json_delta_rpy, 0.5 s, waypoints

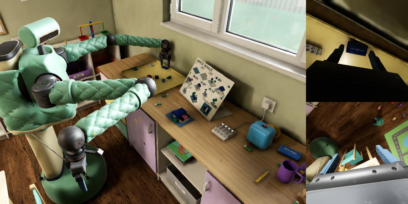R 259 -763 959, 0 0 -100, 0 -100 0, 110. L 965 488 756, 0 0 -100, 55 -84 0, 75. Camera 420 -1374 1712, 18 79 -58, 97 -24 -3

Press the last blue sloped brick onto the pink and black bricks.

{"right": {"position": {"x": 0.1, "y": 0.2, "z": 0.1}, "rotation": {"roll": 0.1, "pitch": 0.0, "yaw": 0.0}}, "left": {"position": {"x": 0.4, "y": 0.2, "z": -10.9}, "rotation": {"roll": 0.0, "pitch": -0.1, "yaw": 0.0}, "grip": 0.32}}
